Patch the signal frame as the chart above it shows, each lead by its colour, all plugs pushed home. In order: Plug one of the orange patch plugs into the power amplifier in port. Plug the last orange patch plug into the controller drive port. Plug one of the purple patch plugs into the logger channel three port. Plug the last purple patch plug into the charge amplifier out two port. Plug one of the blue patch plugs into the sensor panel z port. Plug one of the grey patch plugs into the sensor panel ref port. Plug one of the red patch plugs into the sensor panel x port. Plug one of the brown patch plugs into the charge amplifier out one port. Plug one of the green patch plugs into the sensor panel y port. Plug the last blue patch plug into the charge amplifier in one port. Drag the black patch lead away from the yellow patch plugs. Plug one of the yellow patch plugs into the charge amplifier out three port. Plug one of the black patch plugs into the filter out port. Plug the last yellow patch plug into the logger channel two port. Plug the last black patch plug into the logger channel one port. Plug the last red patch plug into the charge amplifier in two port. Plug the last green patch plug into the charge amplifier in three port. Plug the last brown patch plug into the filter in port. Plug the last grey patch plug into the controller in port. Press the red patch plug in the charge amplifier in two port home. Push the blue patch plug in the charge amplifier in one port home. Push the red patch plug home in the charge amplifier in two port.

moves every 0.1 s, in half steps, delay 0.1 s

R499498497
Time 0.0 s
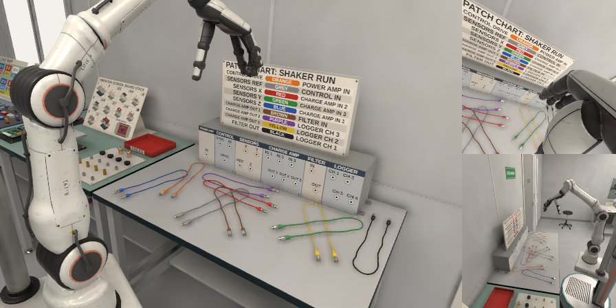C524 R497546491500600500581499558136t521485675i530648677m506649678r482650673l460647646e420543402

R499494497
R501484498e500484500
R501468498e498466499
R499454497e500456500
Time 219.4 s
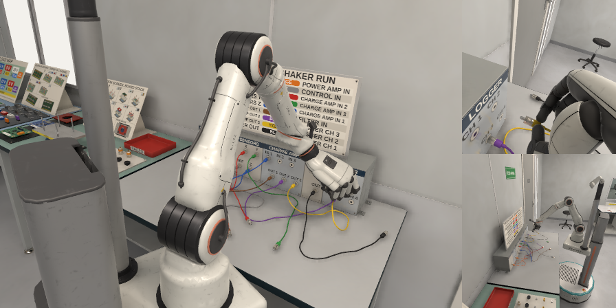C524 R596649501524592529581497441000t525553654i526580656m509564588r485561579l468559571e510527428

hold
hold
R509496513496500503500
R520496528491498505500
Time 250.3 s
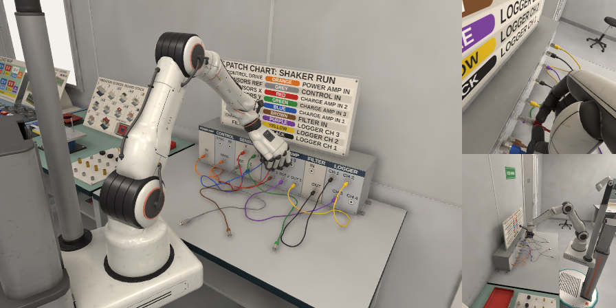C524 R547648549507595532581513443000t525552654i526579657m509564589r485561579l468560572e473533464

R507496508t502513494i503488493r500500499
R504498504t501508496i501492495m500500499l500500499
R503496504
Rt501510495i501490494l501500500
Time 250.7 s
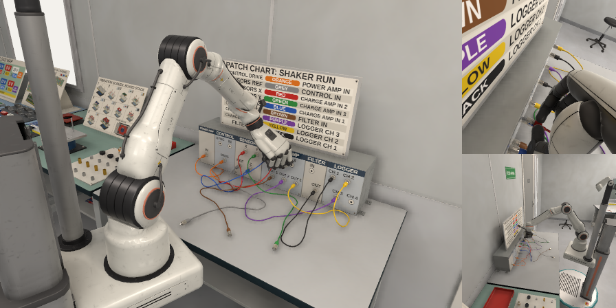C524 R548648551507595532581513443000t524553654i526580657m509564588r486561579l468560572e474533465

Rt502511495i502488494m500500501
R502498501t502513494i503486493
Rt502515493i503485492
Rt503516492i504483491
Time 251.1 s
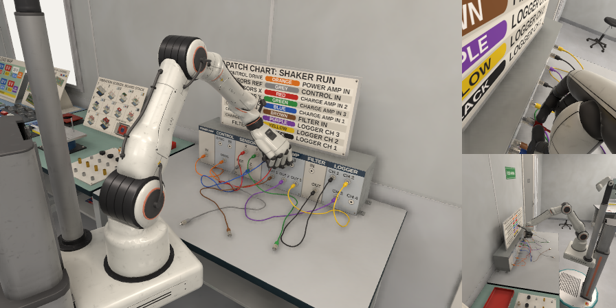C524 R548648551507595532581513443000t524553654i526580657m509564589r486561579l469560572e474533465

Ri503483490
hold
R499492506i496482488
R498494504
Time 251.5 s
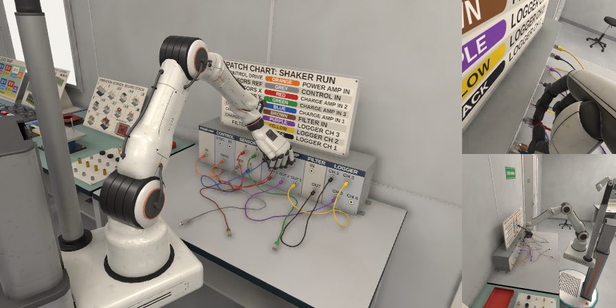C524 R549648551507595532581513443000t523554654i528580658m509564589r486561579l469560572e474534465

hold
R500498500
hold
hold
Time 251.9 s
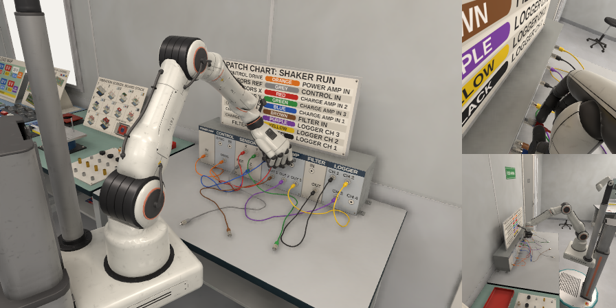C524 R549648552507595532581513443000t523553655i526580657m509564589r486561579l469560572e474534465

R504496502
R507496504t506520489i504480487
R508496506t506521489i504479487
R506494510
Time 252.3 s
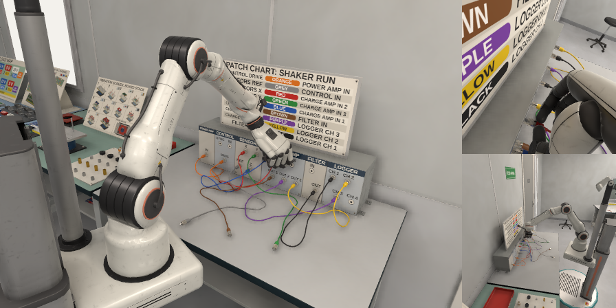C524 R549648552507595532581513443000t523553654i526580657m509564589r486561579l469560572e474534465

R507494512i504479486
R509494513
R510496512
R507496508
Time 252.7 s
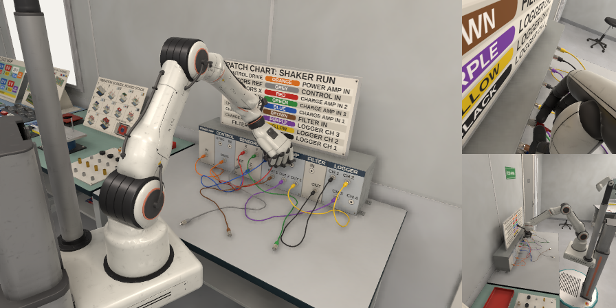C524 R550647553507595532581513443000t522554654i526580657m509564589r486561579l469560572e475535466

hold
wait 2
R501498503t504511495i502489494
R496498496t500499500i500499500l500500501
Ri500501500l500500501
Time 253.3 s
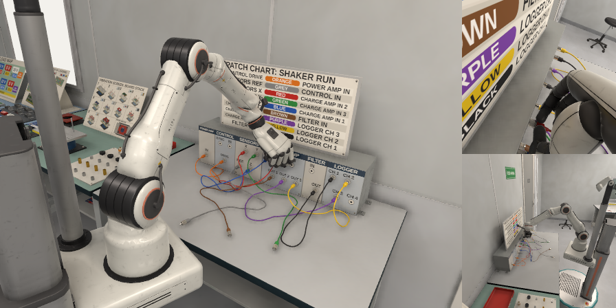C524 R550647553508594532581513443000t522554654i526580657m509564589r486561579l469560572e475535466

R497500496t500498500i500502500l501500500
Rt500498500i500502500l501500500
Rt500497500i500503500
Rt501494500i499506499m500498506r500498505l501497503
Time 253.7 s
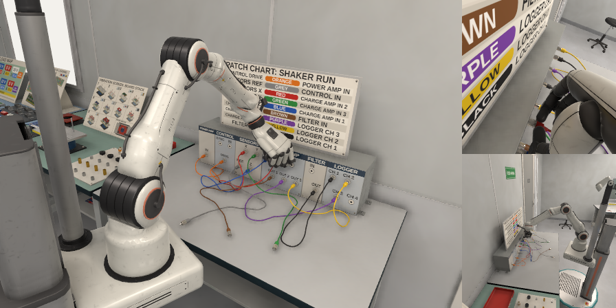C524 R550647553507594532581513443001t522551655i526583657m509564589r486561579l469560572e474534466

Rt501496500i499506499m500497510l500498504
Rt502497500i500503499m500497511r500497510l501497508
Rm500500509r500499506l501499505
R498496495i500498500m499501506
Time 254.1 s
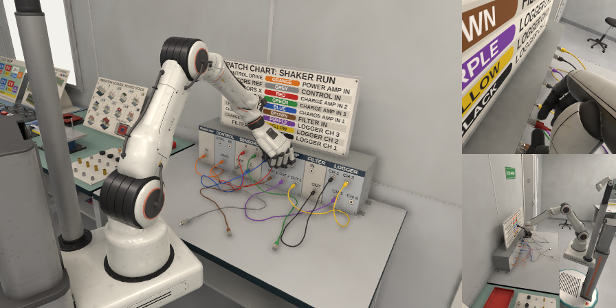C524 R550648553507594532581513443007t523547654i525588656m509561600r486558587l469556578e474534466

Rm500500503r500500503l501500502
R494494490m500500502l500500502
R490488484r500500503l500500502
R486472478r500500503l500500502
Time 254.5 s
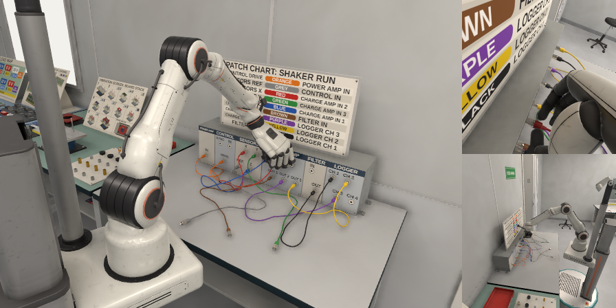C524 R549647552507594532581513443007t524546654i525587657m509561604r486558591l469556581e473533464

R485462472502498501500l501500502
R495472471505486503500r500499502l501500502
R506486470510474503500
R512494468513466502500l501499501
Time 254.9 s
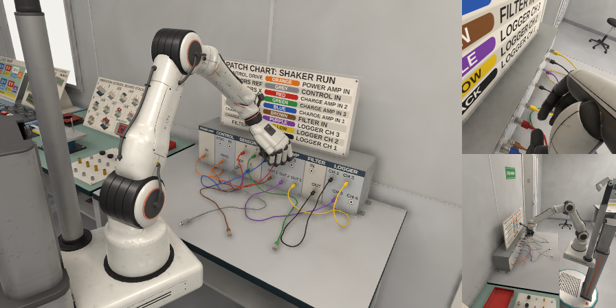C524 R547641546504594535585515450007t524546654i525587657m509561605r486557594l470556584e470527455

R513492464516462499500
R511492463516458495500
R511494465516456490500
R509494469515456487500
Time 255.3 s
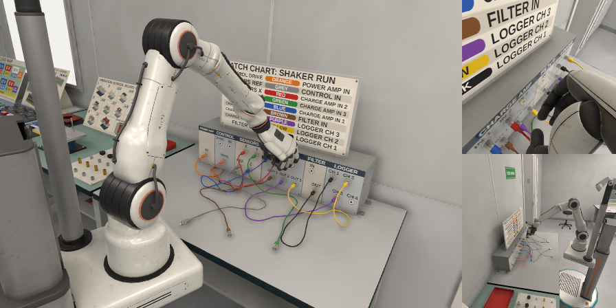C524 R549640540494589545596517479007t524546654i525587657m509561605r486557594l470555584e469522442

R509496469514454485500
R510496471512454481500
R511496474512452477500
R509496478511450474500
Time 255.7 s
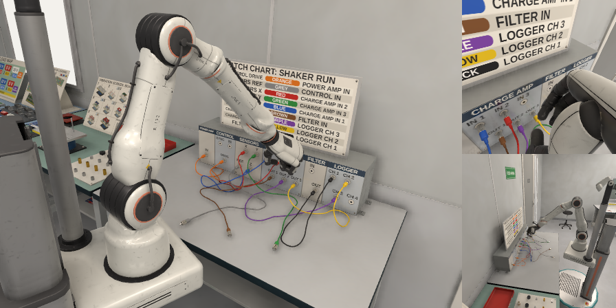C524 R551639535489586550599504515007t524546654i525587657m509561605r486557594l470555584e469520436

R509496478512448472500
R510498476510446471500
R510498476509444469500
R507498472509444469500
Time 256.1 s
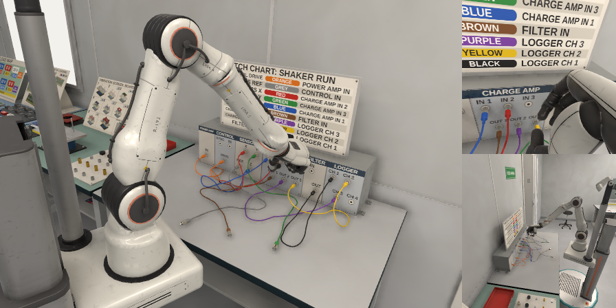C524 R552639530487585551583481553007t524546654i525587657m509561605r486557594l470555584e476521434

R503500468509444469500
R500502464508442470500
R497502461505440471500
R494504453503438470500
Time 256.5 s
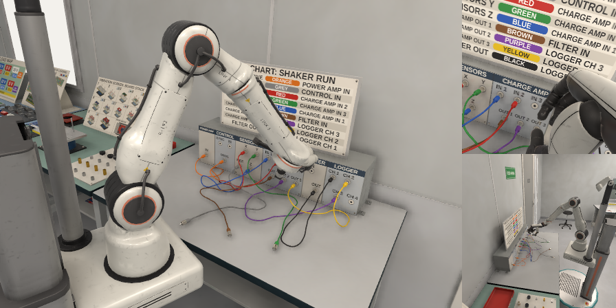C524 R553639523487586550546461580007t524546654i525587657m509561605r486557594l470555584e486525433

R491506446502440474500
R489510441498438477500
R490514435493438479500
R492520431489438481500
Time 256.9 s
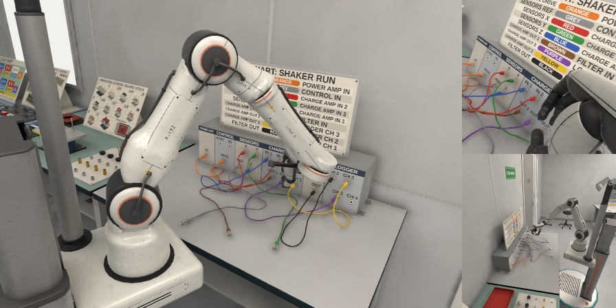C524 R550640511484589543498456590007t524546654i525587657m509561605r486557594l470555584e495529431

R491524428485436481500
R492528427480436486500
R492530427477438488500
R494538426474440489500
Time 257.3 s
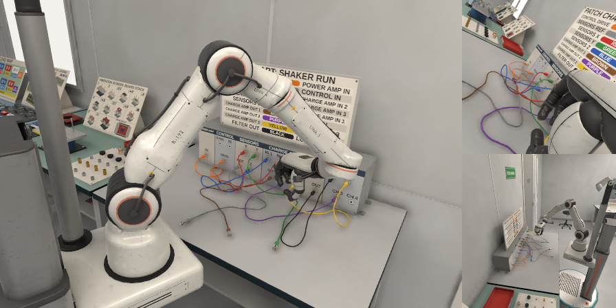C524 R548646494481595524451469581007t524546654i525587657m509561605r486557594l470555584e502535432

R496548427469438491500
R499558430465438494500
R502562438463442497500
R502560450467450499500
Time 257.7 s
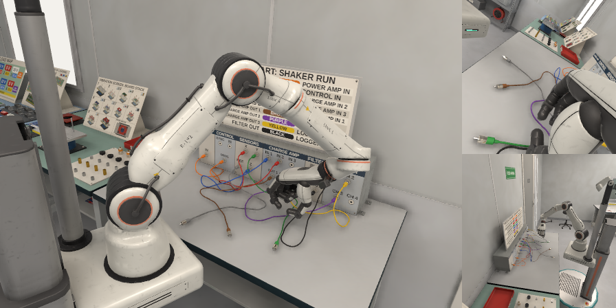C524 R548656479481598499421486559007t524546654i525587657m509561605r486557594l470555584e508540436

R502552461473460500500
R501530476483476498500
R501508494
R500500500498498499500
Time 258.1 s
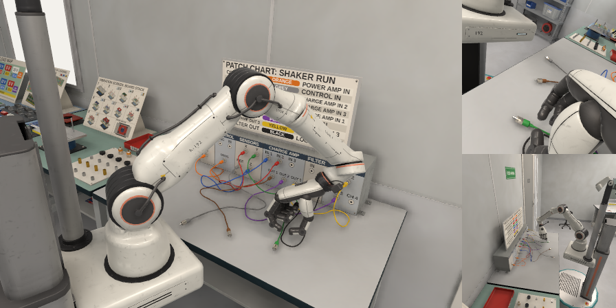C524 R548666469485596476407494535007t524546654i525587657m509561605r486557594l470555584e513548444

hold
hold
hold
hold
R477516493500502500500
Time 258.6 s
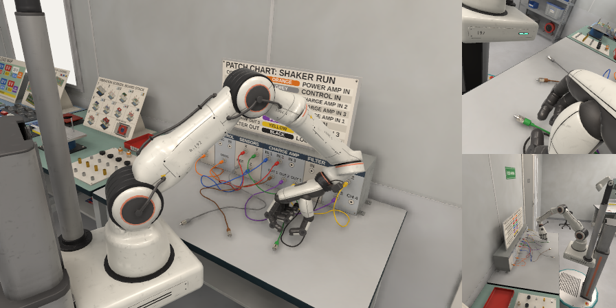C524 R548666469485596475406494535007t524546654i525587657m509561605r486557594l470555584e513549444

R458532486500504500500
R462538486
R482534491501502498500
R493526496
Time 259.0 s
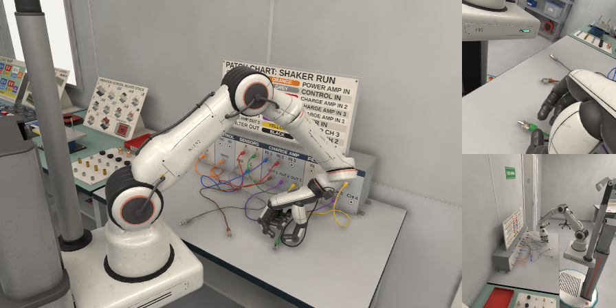C524 R542673467485596475407495536007t524546654i525587657m509561605r486557594l470555584e513548444

R496520498
R498512499500500500500
R498506499
R498504499
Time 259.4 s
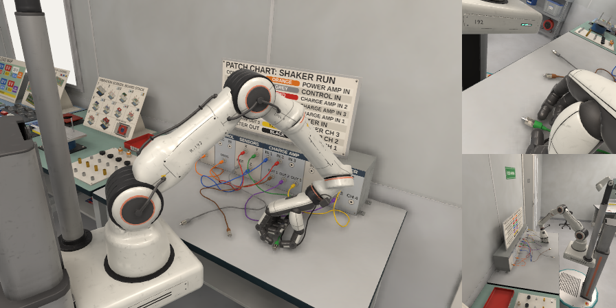C524 R542677466485596475407495537006t525547654i525587657m509561605r486557594l470555584e514549444

hold
Rt500499502
Rt499499502
Rt499501502i500498500
R496502498t500503499i501496498m500500499r500500498l500501499
R496500498t500507497i501491496m500500496r500500496l500500497
Rt501512495i502487494m500500495r500500496l501500496
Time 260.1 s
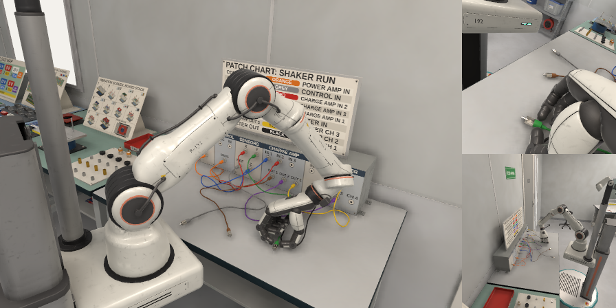C524 R542677467485596475407495537003t525549654i526585656m509561604r486557593l470556584e514549444

Rt501514494i502487494m500500495r500500496l501501496
Rt501509497i502492497m500500495r500500496l501501496
Rt500505499i500496499m500500496r500500496l501501496
R498494499m500500496r500501496l500501497
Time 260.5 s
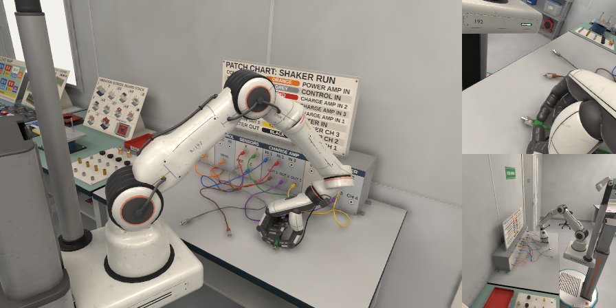C524 R542677466485596475407495537000t525553653i526580654m509561597r486557588l470556579e514550444

R498490499i500495499m500500496r500501496l500501497
R498486499t501506498i501494498m500500496r500501496l500501497
R497478501500504500500m500501496r500501496l500501497
R495468511496520498500
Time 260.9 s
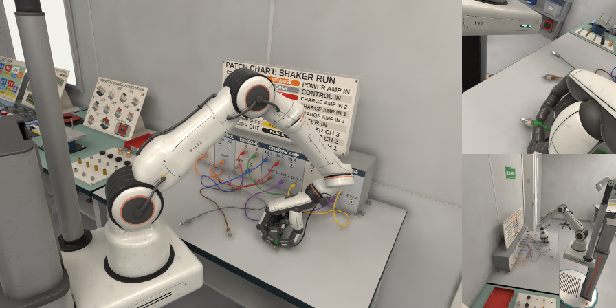C524 R542676466485596475407495537000t525553653i526581656m509561593r486558583l470558575e513549444

R489458522493538496500i501493498m500502498r499502498l500501498
R485448530491554496500t501507497i502493497m500502498l500501499
R482442536493562496500t501509496i502491496r499502499
R486440542494568499500t501511495i502490494r500502499
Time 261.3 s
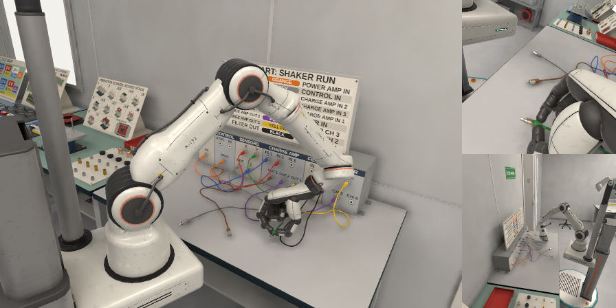C524 R539665472480595475424501565000t525553654i526580656m509564589r486559580l469559572e505539439

R489444546495568502500t502513494i502488493
R492448552499568502500t502514493i502487493
R494452557501568503500t502516492i502485492
R498458562503568504500
